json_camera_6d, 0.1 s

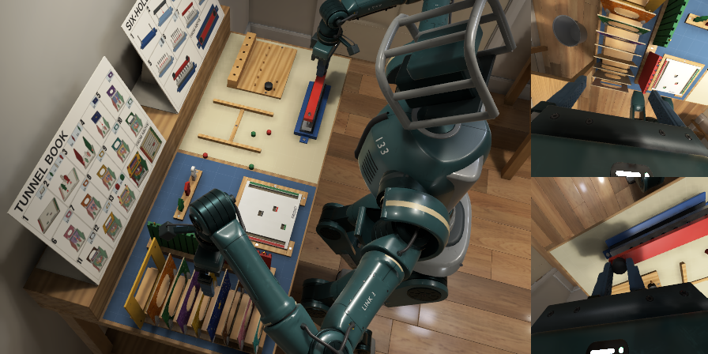R 171 -323 1603, -5 54 84, -46 73 -50, 25. L -93 170 1055, -3 54 84, 26 -81 53, 110. Base. Camera 2067, 4 -54 -84
{"right": {"position": [0.171, -0.323, 1.603], "rotation": [0.886, 0.413, -0.214, -0.462, 0.733, -0.500], "gripper": 0.025}, "left": {"position": [-0.093, 0.170, 1.055], "rotation": [-0.966, -0.230, 0.117, 0.257, -0.809, 0.529], "gripper": 0.110}, "base": [0.000, 0.000, 0.000]}

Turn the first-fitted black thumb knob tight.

{"right": {"position": [0.170, -0.323, 1.603], "rotation": [0.882, 0.416, -0.221, -0.469, 0.727, -0.501], "gripper": 0.000}, "left": {"position": [-0.093, 0.170, 1.056], "rotation": [-0.966, -0.230, 0.117, 0.257, -0.809, 0.529], "gripper": 0.110}, "base": [0.000, 0.000, 0.000]}
